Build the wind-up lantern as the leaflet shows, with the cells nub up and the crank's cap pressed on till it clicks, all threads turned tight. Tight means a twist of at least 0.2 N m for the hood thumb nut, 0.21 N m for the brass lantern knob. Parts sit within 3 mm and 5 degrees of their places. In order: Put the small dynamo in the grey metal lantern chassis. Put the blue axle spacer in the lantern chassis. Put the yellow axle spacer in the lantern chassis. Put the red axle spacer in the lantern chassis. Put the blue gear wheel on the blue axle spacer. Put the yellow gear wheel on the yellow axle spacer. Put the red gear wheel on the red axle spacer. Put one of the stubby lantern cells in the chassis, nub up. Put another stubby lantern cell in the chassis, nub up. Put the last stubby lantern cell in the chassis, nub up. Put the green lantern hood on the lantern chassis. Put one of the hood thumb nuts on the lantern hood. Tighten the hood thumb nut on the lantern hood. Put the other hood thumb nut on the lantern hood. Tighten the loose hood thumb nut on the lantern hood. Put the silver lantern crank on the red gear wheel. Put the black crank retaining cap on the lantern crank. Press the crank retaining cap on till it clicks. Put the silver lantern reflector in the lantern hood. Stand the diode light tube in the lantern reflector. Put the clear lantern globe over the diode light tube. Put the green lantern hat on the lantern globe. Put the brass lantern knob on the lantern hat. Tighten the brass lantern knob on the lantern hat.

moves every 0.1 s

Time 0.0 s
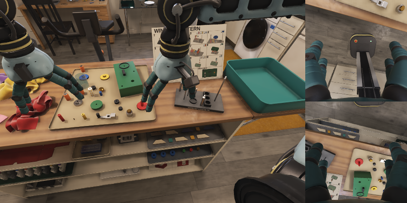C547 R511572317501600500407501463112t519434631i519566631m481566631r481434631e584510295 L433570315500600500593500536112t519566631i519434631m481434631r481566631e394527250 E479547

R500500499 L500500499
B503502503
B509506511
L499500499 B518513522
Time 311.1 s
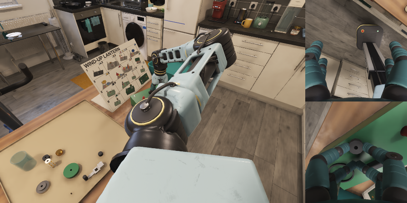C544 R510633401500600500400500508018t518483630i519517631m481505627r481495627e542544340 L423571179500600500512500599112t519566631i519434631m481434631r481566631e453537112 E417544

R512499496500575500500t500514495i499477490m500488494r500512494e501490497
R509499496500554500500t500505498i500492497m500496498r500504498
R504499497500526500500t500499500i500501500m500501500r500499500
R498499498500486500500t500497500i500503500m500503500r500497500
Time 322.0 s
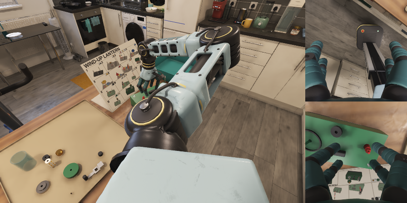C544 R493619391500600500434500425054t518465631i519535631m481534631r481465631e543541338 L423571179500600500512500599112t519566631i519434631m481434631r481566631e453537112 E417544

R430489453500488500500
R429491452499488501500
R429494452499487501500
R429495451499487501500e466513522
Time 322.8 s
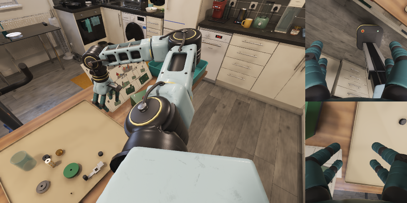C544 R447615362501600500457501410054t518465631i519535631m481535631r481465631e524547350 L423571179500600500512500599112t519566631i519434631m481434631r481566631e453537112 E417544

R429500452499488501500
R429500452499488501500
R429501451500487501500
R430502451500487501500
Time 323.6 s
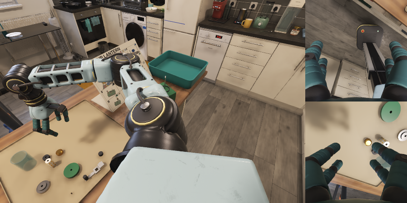C544 R401618332501600499484500401054t518465631i519535631m481535631r481465631e479564350 L424571179500600500512500599112t519566631i519434631m481434631r481566631e454537112 E417544

R430511453501487502500
R431514453501488502500
R435519456501489502500
R443524461501490501500
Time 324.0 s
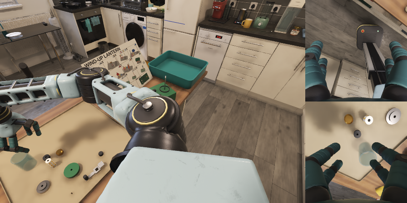C544 R380623318502600499497499400054t518465631i519535631m481535631r481465631e456568335 L424571179500600500512500599112t519566631i519434631m481434631r481566631e454537112 E417544

R456526470501492502500
R471526480501494502500
R484521490
R494513497
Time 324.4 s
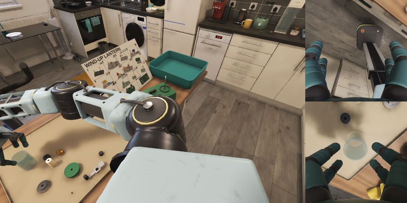C544 R370630311501600500503499400054t518465631i519535631m481535631r481465631e446570322 L424571179500600500512500599112t519566631i519434631m481434631r481566631e454537112 E417544

hold
hold
hold
hold
hold
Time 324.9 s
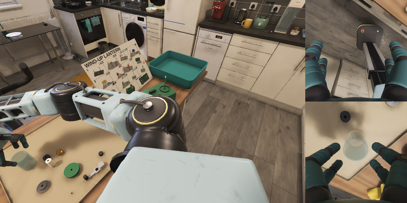C544 R369632311500600500503500400054t518465631i519535631m481535631r481465631e445571321 L424571179500600500512500599112t519566631i519434631m481434631r481566631e454537112 E417544

hold
hold
R502500501
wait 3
R502508500
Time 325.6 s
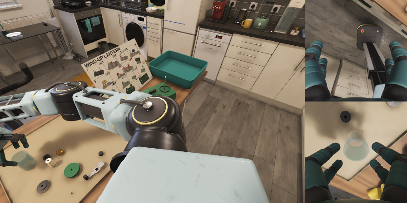C544 R369632311500600500503500400054t518465631i519535631m481535631r481465631e445571321 L424571179500600500512500599112t519566631i519434631m481434631r481566631e454537112 E417544

R502516500
R502521500
R502519500
R501513500
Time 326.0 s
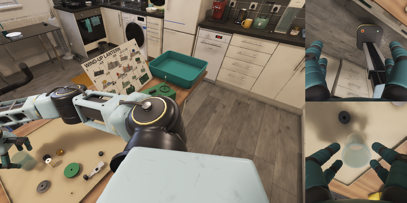C544 R369638311500600500503500400054t518465631i519535631m481535631r481465631e445573320 L424571179500600500512500599112t519566631i519434631m481434631r481566631e454537112 E417544

hold
hold
Rt500505500i500495500m500495500r500505500
hold
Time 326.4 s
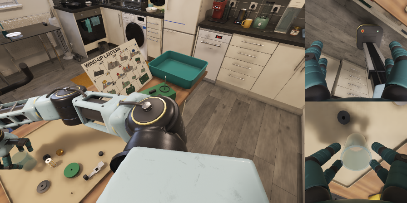C544 R369639311500600500503500400050t518467631i519533631m481533631r481467631e445573319 L424571179500600500512500599112t519566631i519434631m481434631r481566631e454537112 E417544

Rt500505500i500495500m500495500r500505500
Rt500505500i500495500m500495500r500505500
Rt500505500i500495500m500495500r500505500
Rt500505500i500495500m500495500r500505500
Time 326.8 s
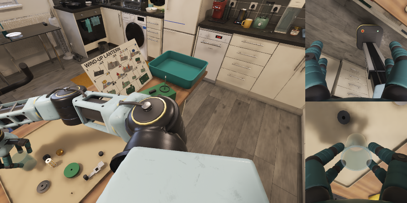C544 R369639311500600500503500400040t518472631i519529631m481528631r481472631e445573319 L424571179500600500512500599112t519566631i519434631m481434631r481566631e454537112 E417544

Rt501500500i500499500m500499500r500505500
Rt500503499i500496499m500496499r500504499
Rt500507498i500489497m500489497r500510497
Rt500510497i500484496m500484496r500514496
Rt500508498i500488497m500487497r500511497
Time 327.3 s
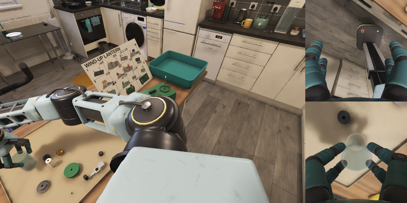C544 R369639311500600500503500400036t519474630i519527631m481527631r481474631e445573319 L424571179500600500512500599112t519566631i519434631m481434631r481566631e454537112 E417544

Rm500488497
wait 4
R502491502
R503484507
R506480522
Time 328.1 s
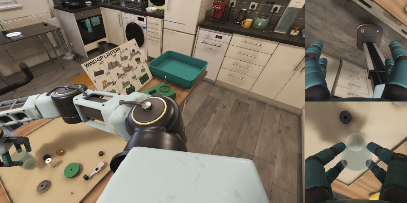C544 R370636312500600500503500400037t519474630i519527631m481527631r481474631e445573320 L424571179500600500512500599112t519566631i519434631m481434631r481566631e454537112 E417544

R510482537
R514488554
R516494563
R516501564
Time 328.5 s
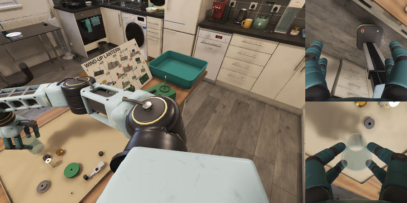C544 R373633329500600500504500400037t519474630i519527631m481527631r481474631e449571327 L424571179500600500512500599112t519566631i519434631m481434631r481566631e454537112 E417544

R514507558
R511512543i500488497m500488497r500512497
R507514529i500487497m500487497
R505511515t499509498i501485496m501485496r501514496
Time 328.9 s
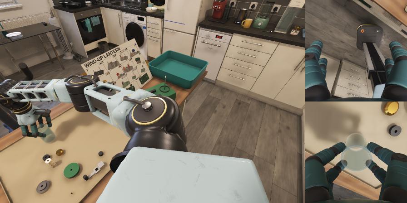C544 R376637342500600499503499400036t519474630i519527631m481527631r481474631e451571329 L424571179500600500512500599112t519566631i519434631m481434631r481566631e454537112 E417544

Rt499510497i501483495m501483495r501516495
hold
R502500500t500510498
hold
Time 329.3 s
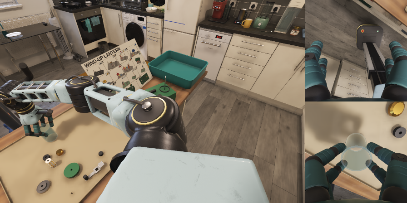C544 R377638344500600500503500400036t519474630i519527631m481526631r481475631e451571329 L424571179500600500512500599112t519566631i519434631m481434631r481566631e454537112 E417544

hold
R501500499
R501501499
R501502499
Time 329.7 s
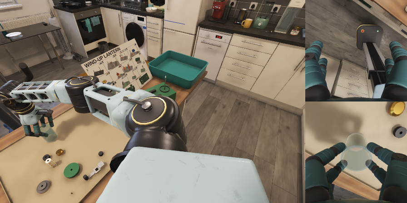C544 R376638343500600500503500400036t519474631i519527631m481526631r481475631e451571328 L424571179500600500512500599112t519566631i519434631m481434631r481566631e454537112 E417544

R502503499
R502503500
hold
hold
hold
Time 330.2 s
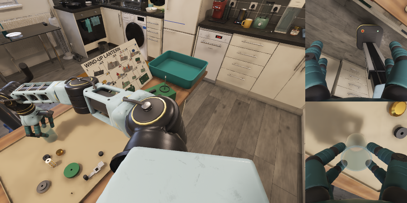C544 R376639344500600500503500400036t519474631i519527631m481526631r481475631e451572328 L424571179500600500512500599112t519566631i519434631m481434631r481566631e454537112 E417544

Rt500507498i501488497m501487497r501512497
Rt500503499i500496499m500496499r500504499
Rt500499500i500501500m500501500r500499500
Rt500497500i500503500m500503500r500497500
Rt500495500i500505500m500505500r500495500
Rt500493500i500507500m500507500r500493500
Ri500505500m500505500
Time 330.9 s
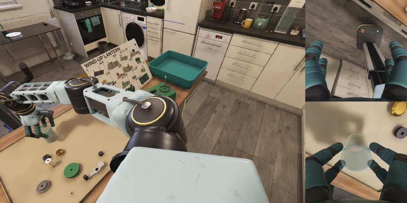C544 R376639344500600500503500400047t519469631i519532631m481531631r481469631e451572328 L424571179500600500512500599112t519566631i519434631m481434631r481566631e454537112 E417544

Ri500502500
R502497499t500504500i500495500m500495500r500505500
R502487499m500495500r500505500
R502476498
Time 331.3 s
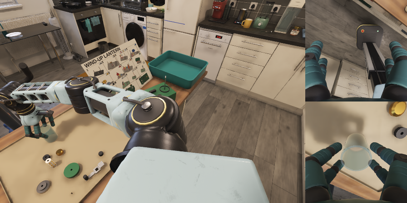C544 R376639343500600500503500400045t519469631i519531631m481531631r481470631e451572328 L424571179500600500512500599112t519566631i519434631m481434631r481566631e454537112 E417544

R503470491500499502500t500501500i500498500
R504471480499498503500t500505500i500493499m500493499r500507499
R507480462499496506500t500502500i500497500m500497500r500503500
R510491447499495508500t500506499i500491498m500491498r500509498
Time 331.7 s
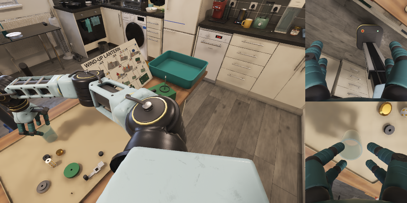C544 R377631340498600500505500400038t519473631i519527630m481527630r481474630e455569334 L424571179500600500512500599112t519566631i519434631m481434631r481566631e454537112 E417544

R511507441499494509500t500500501i500501501m500501501r500498501
R511522444498495509500
R508534457498496507500i500504501m500504501r500496501
R506540471
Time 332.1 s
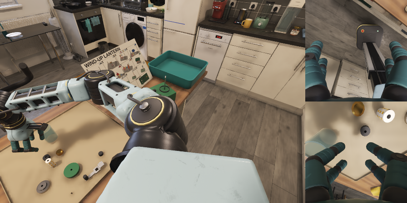C544 R379633323488599500510501401036t519473631i519526631m481526631r481474631e461573338 L424571179500600500512500599112t519566631i519434631m481434631r481566631e454537112 E417544

R504537483498498502500
R503530491
R502518496
hold
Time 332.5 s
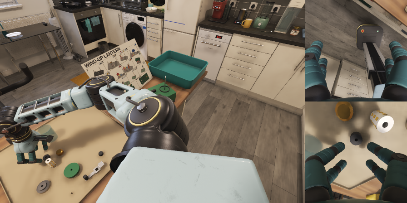C544 R380645317486599498512500401038t519473632i519527631m481527631r481473631e461577336 L424571179500600500512500599112t519566631i519434631m481434631r481566631e454537112 E417544

hold
hold
R501500500
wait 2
R501503499501495501500
